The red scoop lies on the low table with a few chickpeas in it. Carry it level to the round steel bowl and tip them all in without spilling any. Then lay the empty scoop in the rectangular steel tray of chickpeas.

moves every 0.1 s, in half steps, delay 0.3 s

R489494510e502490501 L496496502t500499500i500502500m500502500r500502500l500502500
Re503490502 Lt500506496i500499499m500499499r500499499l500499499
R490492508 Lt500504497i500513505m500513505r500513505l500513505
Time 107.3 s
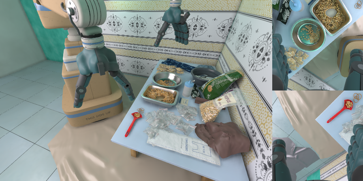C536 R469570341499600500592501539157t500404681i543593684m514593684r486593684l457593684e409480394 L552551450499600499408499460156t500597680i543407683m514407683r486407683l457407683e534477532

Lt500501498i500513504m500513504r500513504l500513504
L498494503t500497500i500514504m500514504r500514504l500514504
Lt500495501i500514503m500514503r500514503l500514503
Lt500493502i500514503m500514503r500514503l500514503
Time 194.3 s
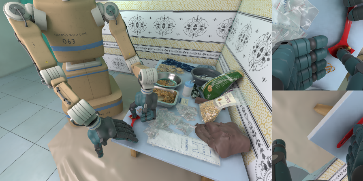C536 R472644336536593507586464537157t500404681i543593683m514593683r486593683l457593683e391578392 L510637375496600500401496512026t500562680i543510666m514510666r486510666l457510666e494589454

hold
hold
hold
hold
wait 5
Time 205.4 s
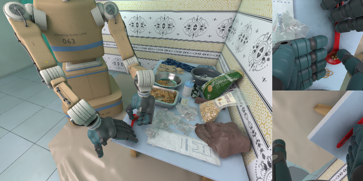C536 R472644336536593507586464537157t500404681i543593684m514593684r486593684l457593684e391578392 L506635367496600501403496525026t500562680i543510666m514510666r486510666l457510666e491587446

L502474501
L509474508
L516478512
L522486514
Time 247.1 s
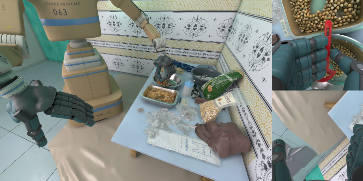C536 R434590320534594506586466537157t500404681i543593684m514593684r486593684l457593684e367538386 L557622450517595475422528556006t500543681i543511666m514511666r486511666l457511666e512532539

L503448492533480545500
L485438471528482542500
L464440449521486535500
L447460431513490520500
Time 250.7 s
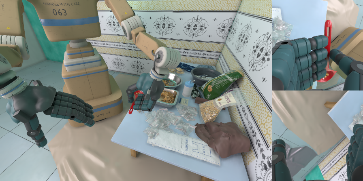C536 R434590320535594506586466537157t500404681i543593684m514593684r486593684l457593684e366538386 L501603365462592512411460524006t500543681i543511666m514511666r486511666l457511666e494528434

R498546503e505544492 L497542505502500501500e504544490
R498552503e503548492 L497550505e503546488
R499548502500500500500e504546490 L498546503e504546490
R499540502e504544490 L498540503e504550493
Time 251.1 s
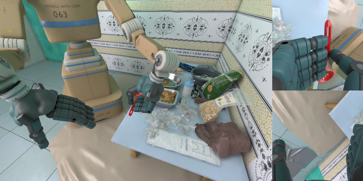C536 R434596320534594506586466537157t500404681i543593684m514593684r486593684l457593684e366546386 L501609365462592512411460524006t500543681i543511666m514511666r486511666l457511666e495536434

R499534502e504544490 L498536503e506550494
R498536503e502544489 L498534503e504548493
R499536502e502544489 L498534503e505546492
R499534502e503544488 L498534503e505546492
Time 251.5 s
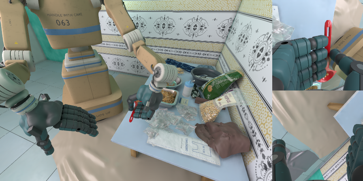C536 R434607321534594506586466537157t500404681i543593684m514593684r486593684l457593684e366558385 L501620366462591513412460524006t500543681i543511666m514511666r486511666l457511666e496549435

R499536502e502544489 L499536502e505546492
R499536502e502544489 L499534502e505546492
R500534500e503544488 L497532501e505548492
R500530500e503546488 L497532501e506550494
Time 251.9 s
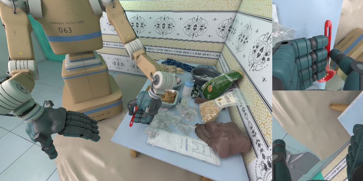C536 R434616321534594506586466537157t500404681i543593684m514593684r486593684l457593684e365569385 L501629366462591513412460524006t500543681i543511666m514511666r486511666l457511666e497562436

R500524500e501546487 L499524502e508550495
R500512500498500499500e501534487 L500512500498500499500e509538494
R500498500 L501498498
hold
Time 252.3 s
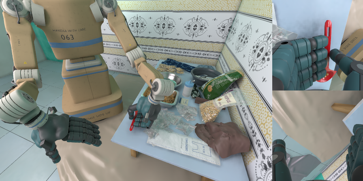C536 R434624321534594506586466537157t500404681i543593684m514593684r486593684l457593684e365580383 L501637366462591513412460524006t500543681i543511666m514511666r486511666l457511666e499574437

hold
hold
R499500502
hold
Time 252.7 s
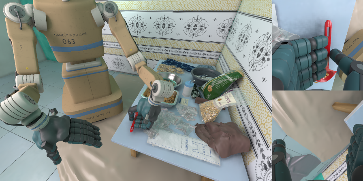C536 R434624320535594505586466537157t500404681i543593684m514593684r486593684l457593684e365582383 L501637365462592512411461524006t500543681i543511666m514511666r486511666l457511666e499577437

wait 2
L497496498
L494498494
L489500488
L486502484
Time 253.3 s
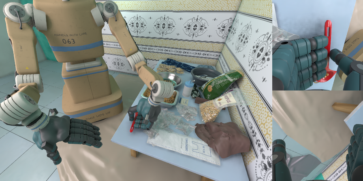C536 R434625320534594506586466537157t500404681i543593684m514593684r486593684l457593684e365582383 L501638365462592512411460524006t500543681i543511666m514511666r486511666l457511666e499576436

L486504481
L486508484497500501500
L489510491
L495506497
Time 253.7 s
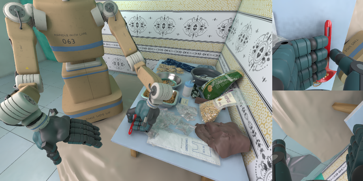C536 R434625320534594506586466537157t500404681i543593684m514593684r486593684l457593684e365582383 L499639361462592512411460524006t500543681i543511666m514511666r486511666l457511666e497575433

hold
hold
hold
hold
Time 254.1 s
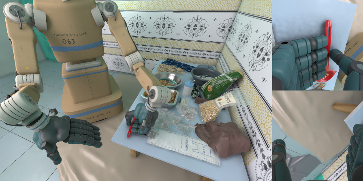C536 R434625320534594506586466537157t500404681i543593684m514593684r486593684l457593684e365582383 L497641360462592511412460524006t500543681i543511666m514511666r486511666l457511666e496574432

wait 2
L500498504
L501502506
hold
L499494502i500499501m500499501r500499501l500499501
hold
R499496502
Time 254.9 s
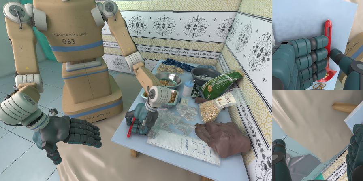C536 R434625320534594506586466537157t500404681i543593684m514593684r486593684l457593684e365582383 L498642360462592511412460524006t500543681i543511666m514511666r486511666l457511666e496575432

Li500499500m500499500r500499500l500499500
Lt500497500
hold
hold
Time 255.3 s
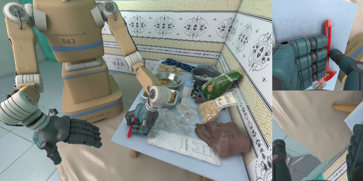C536 R434625320534594506586466537157t500404681i543593684m514593684r486593684l457593684e365582383 L498642360462592511412460524007t500543681i543510667m514510667r486510667l457510667e496575432

hold
hold
hold
Lt500506500i500502499m500502499r500502499l500502499
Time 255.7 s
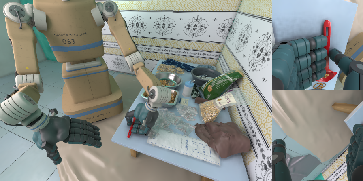C536 R434625320534594506586466537157t500404681i543593684m514593684r486593684l457593684e365582383 L498642360462592511412460524007t500542681i543509667m514509667r486509667l457509667e496575432

Lt500507501
hold
Lt500507501
Lt500507500
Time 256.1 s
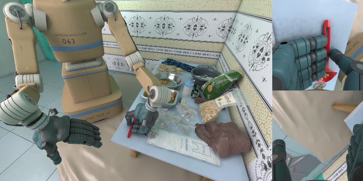C536 R434625320534594506586466537157t500404681i543593684m514593684r486593684l457593684e365582383 L498642360462592511412460524008t500544681i543510666m514510666r486510666l457510666e496575432

Lt500506500
Lt500506499
Lt500505499
Lt500505499
